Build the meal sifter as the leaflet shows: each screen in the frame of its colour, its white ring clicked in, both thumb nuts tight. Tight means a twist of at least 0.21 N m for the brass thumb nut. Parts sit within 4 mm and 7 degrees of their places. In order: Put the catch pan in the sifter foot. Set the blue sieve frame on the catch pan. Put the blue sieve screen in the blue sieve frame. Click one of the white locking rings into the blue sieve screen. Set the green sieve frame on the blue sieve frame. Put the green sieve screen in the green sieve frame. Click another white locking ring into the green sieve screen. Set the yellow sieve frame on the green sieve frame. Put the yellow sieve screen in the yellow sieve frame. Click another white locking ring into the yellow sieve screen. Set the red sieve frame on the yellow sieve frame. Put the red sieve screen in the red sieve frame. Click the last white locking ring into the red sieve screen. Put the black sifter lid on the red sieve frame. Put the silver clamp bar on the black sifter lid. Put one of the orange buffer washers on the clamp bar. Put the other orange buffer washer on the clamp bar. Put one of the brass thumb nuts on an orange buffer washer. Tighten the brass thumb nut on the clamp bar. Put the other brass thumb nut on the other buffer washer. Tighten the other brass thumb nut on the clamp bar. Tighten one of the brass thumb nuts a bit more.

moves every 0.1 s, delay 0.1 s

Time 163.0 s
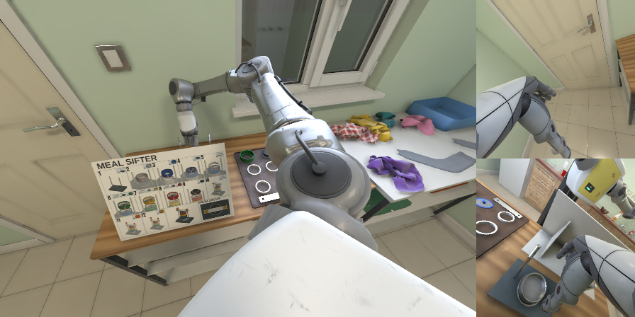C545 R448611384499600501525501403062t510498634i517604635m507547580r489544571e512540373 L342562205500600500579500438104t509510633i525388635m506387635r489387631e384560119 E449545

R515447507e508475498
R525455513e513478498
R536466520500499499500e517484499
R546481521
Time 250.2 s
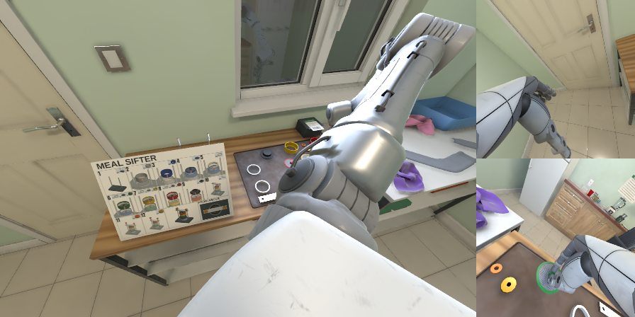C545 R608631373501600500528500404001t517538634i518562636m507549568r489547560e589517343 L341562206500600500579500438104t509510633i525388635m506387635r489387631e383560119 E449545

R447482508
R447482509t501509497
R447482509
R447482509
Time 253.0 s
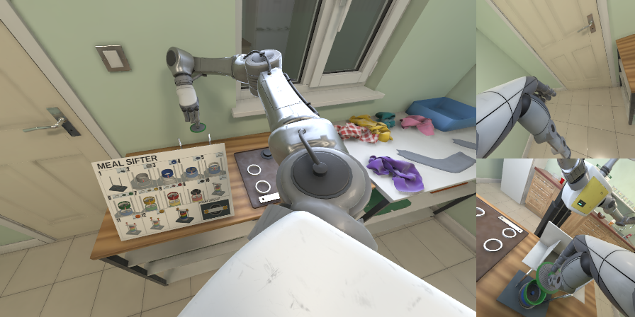C545 R452592387501600500526499403000t517539634i518562636m507549568r489547560e516537373 L342562205500600500579500438104t509510633i525388635m506387635r489387631e384561119 E449545

R492553494500501501500
R499551498
R502544499
R502533499
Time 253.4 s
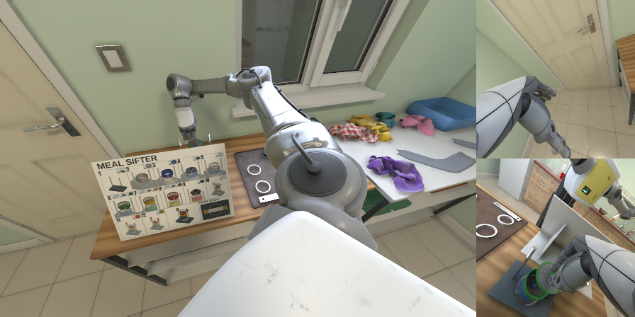C545 R447613384501600499525499403000t517539634i518562636m507549568r489547560e511547373 L342562205500600500579500438104t509510633i525388635m506387635r489387631e384561119 E449545

R502523499
R502514499
R502506499
R501501500
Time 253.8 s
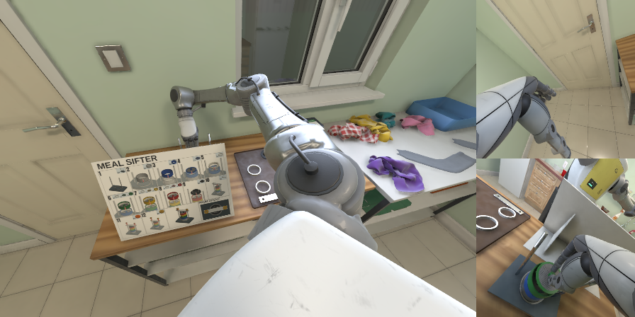C545 R448622384501600500525499403000t517539634i518562636m507549568r489547560e510553373 L342562205500600500579500438104t509510633i525388635m506387635r489387631e384561119 E449545

R501500500
hold
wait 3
R502499499
hold
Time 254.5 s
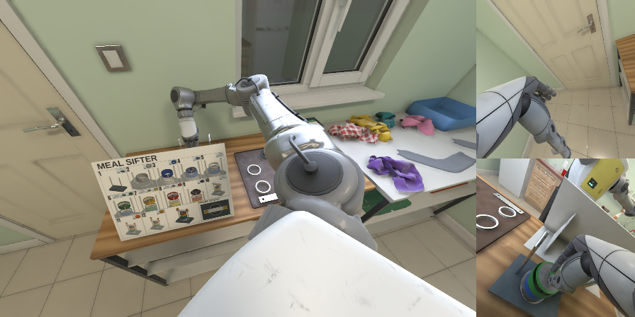C545 R448622384500600500525500403000t517539634i518562636m507549568r489547560e510553373 L342562205500600500579500438104t509510633i525388635m506387635r489387631e384561119 E449545

hold
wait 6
R502501500
R502503500
R501504499
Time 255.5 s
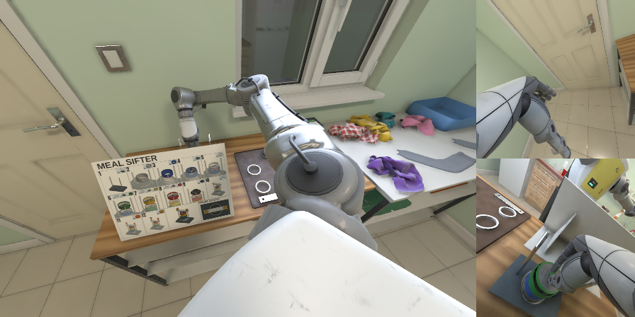C545 R448623384500600500525500403000t517539634i518562636m507549568r489547560e511553373 L342562205500600500579500438104t509510633i525388635m506387635r489387631e384561119 E449545

R501504499
R501505500
R501507500
R501510499
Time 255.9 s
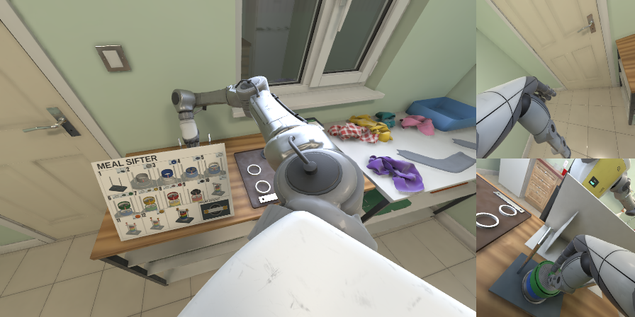C545 R448625384500600500525500403000t517539634i518562636m507549568r489547560e510555372 L342562205500600500579500438104t509510633i525388635m506387635r489387631e384561119 E449545

R501512499
R501510499
R501507499
hold
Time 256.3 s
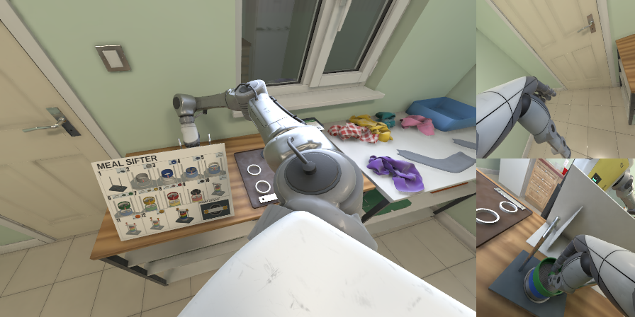C545 R448630384500600500525499403000t517539634i518562636m507549568r489547560e510557372 L342562205500600500579500438104t509510633i525388635m506387635r489387631e384561119 E449545

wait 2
R501500500t501507498i501493498
Rt500502499i500498499
Rt500499500i500501500
hold
Rt500499500i500501500
Rt500499500i500501500
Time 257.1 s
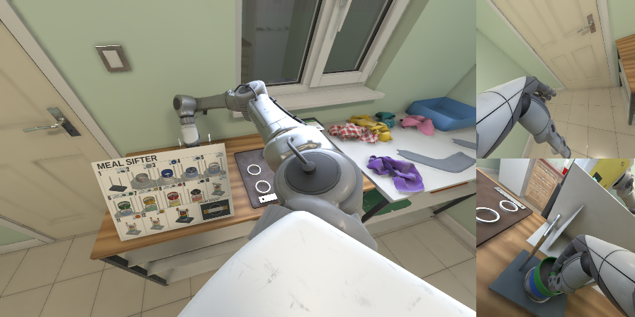C545 R448630384500600500525500403003t516537634i518564636m507549568r489547560e509558372 L342562205500600500579500438104t509510633i525388635m506387635r489387631e384561119 E449545

Rt500498500i500502500
Ri500502500
Ri500502500
R501496499i499502500
R501492499
R502483500m500500502r500498504
R502474500t500498500i500502500m500499508r500499505
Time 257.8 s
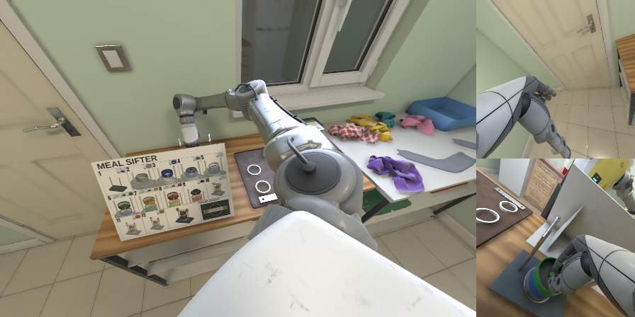C545 R448629384500600500525500403006t516535634i517566636m507549568r489547560e510557372 L342562205500600500579500438104t509510633i525388635m506387635r489387631e384561119 E449545

R501460499t499494500i499505500m500499505r500499506
R501450499t498491500i499508500m500497505r500499506
R502446500t498489500i499510500m499498504r500499505
R506447503t498489500i500511500r500498504e502474500
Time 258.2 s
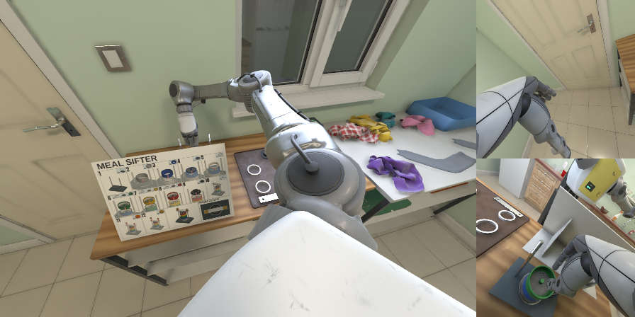C545 R448614384500600500525500403013t515530634i516571636m507547574r489545567e512549373 L342562205500600500579500438104t509510633i525388635m506387635r489387631e384561119 E449545

R514451508t498489500i500511500e508473499
R524457514500501500500t498489500i500511500m500501502r500499502e513479500
R535468520t498489500i500511500m500502503e520486500
R542479524500501500500t498489500i500511500
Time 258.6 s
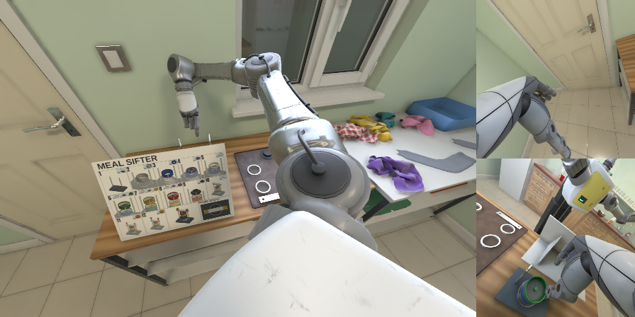C545 R454593388500600500525500403032t513517634i516585636m506546578r489543571e518538373 L342562205500600500579500438104t509510633i525388635m506387635r489387631e384561119 E449545

R546491525499502500500t498489500i500511500
R548499522499502499500t499491500i500509500
R548510515
R547520506501501499500
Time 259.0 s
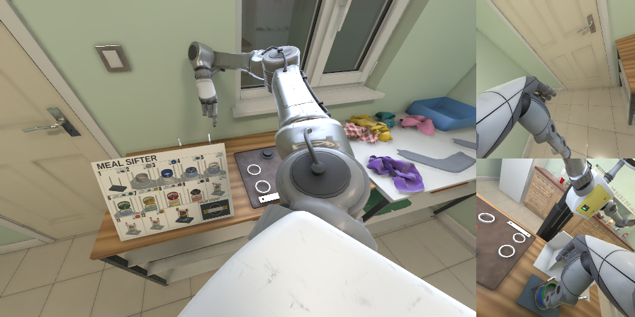C545 R472588398499600499522499403054t511503634i516599636m506547580r489543572e529535373 L342562205500600500579500438104t509510633i525388635m506387635r489387631e384561119 E449545

R542530496
R537536488
R532539483
R529540481
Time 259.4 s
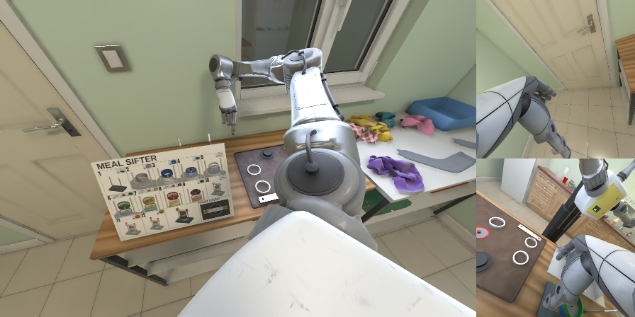C545 R489600398500600500522500402057t510501634i516601636m506547580r489543572e545537371 L342562205500600500579500438104t509510633i525388635m506387635r489387631e384561119 E449545

R529540480
R530540480
R529540480
R528539481
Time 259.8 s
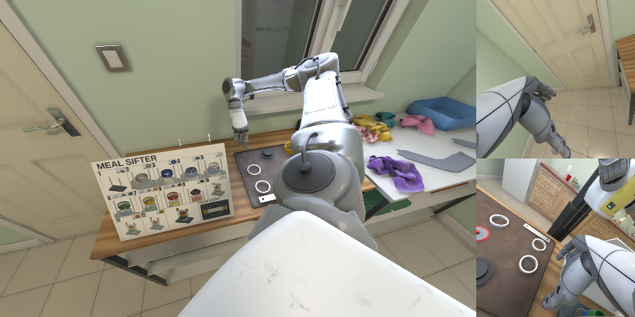C545 R502617390501600501522500402057t510501634i516601636m506547580r489543572e556539369 L342562206500600500579500438104t509510633i525388635m506387635r489387631e384560119 E449545

R525535483e511502496
R522530485e508502497
R517523488
R513516491
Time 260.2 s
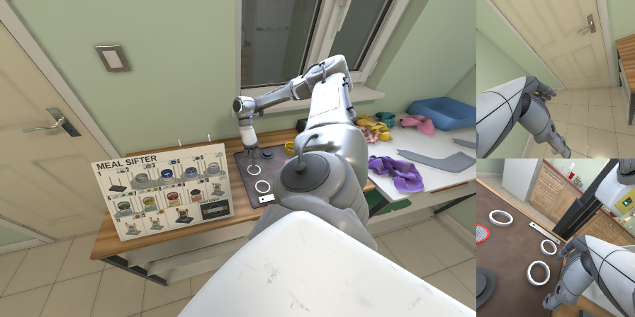C545 R512633383500600500522500402057t510501634i516601636m506547580r489543572e562540367 L341562206500600500579500438104t509510633i525388635m506387635r489387631e384560119 E449545

R508508495
R504504497
hold
hold
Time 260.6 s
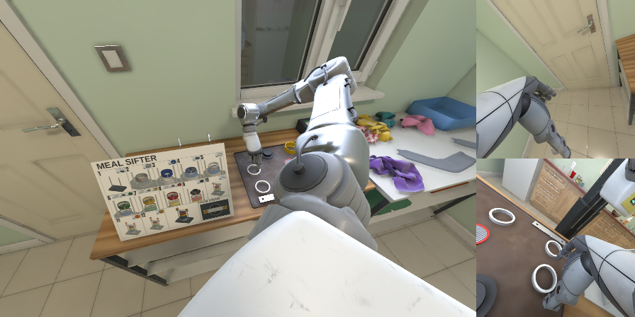C545 R516638381500600500522500402057t510501634i516601636m506547580r489543572e564541366 L341562206500600500579500438104t509510633i525388635m506387635r489387631e384560119 E449545

hold
hold
R502502496
R503506493
R503512494
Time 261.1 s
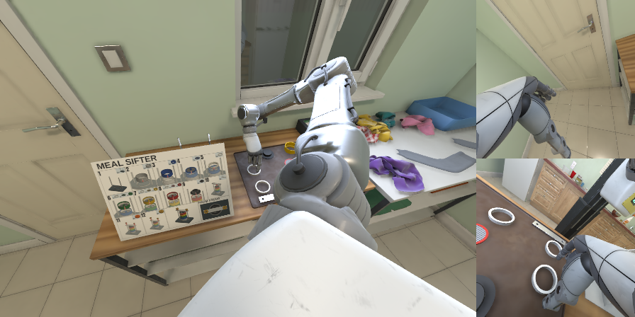C545 R516639380500600500522500402057t510501634i516601636m506547580r489543572e564541366 L341562206500600500579500438104t509510633i525388635m506387635r489387631e384560119 E449545

R501517497
R500519499
R500518499
R501512499
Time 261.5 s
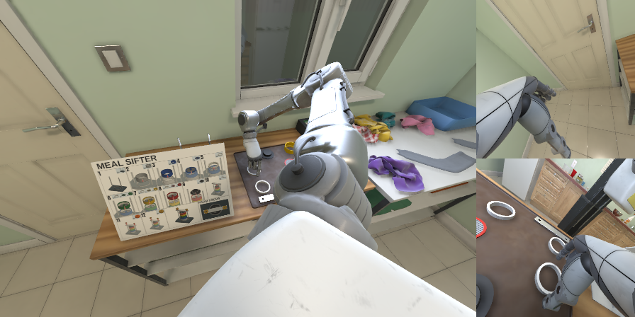C545 R517646379500600500522500402057t510501634i516601636m506547580r489543572e563544367 L341562206500600500579500438104t509510633i525388635m506387635r489387631e384560119 E449545

R501506499
hold
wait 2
Rt501504500i500496500
hold
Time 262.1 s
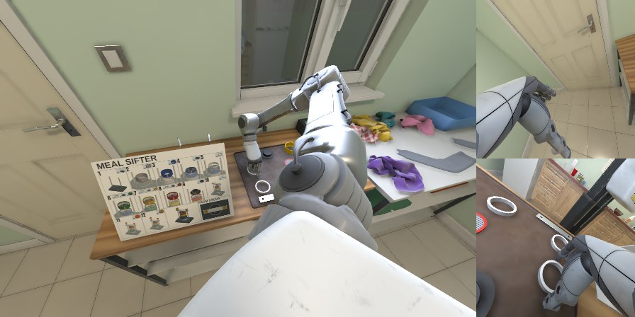C545 R517649379500600500522500402057t510501634i516601636m506547580r489543572e562547367 L341562206500600500579500438104t509510633i525388635m506387635r489387631e384560119 E449545

hold
Rt501504500i500496500
hold
R500500499t501504500i500496500
Rt501504500i500496500
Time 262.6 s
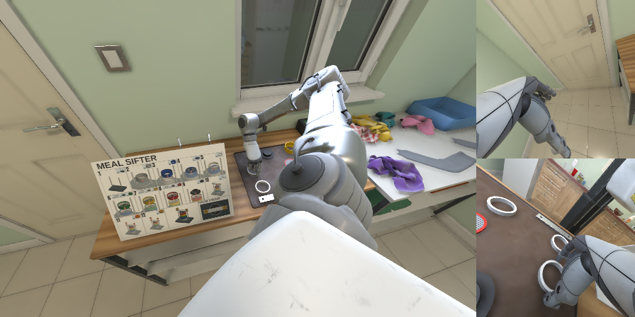C545 R517649379500600500522500402048t511507634i516595636m506547580r489543572e562547367 L341562206500600500579500438104t509510633i525388635m506387635r489387631e384560119 E449545

hold
Rt501504500i500496500
Rt500501500i500498500
Rt500506500i500493500m500500498r500500498
Rt500511499i501489499m500500496r500500497
Rt500513499i501488499r500500497
R501498500t500514499i501488499m500500497r500500497
